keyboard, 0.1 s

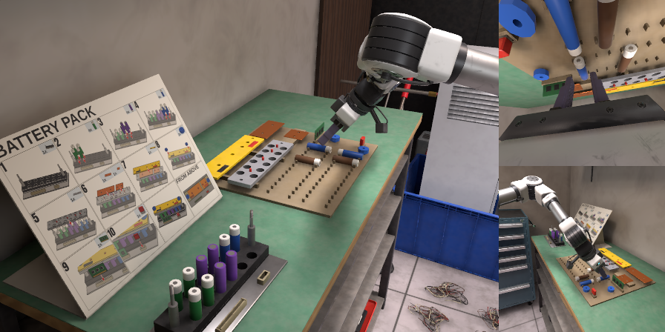R 201 506 1163, -52 81 27, -46 0 -89, 31. Base. Camera 557, 0 45 89, 100 0 0

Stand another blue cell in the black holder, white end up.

-
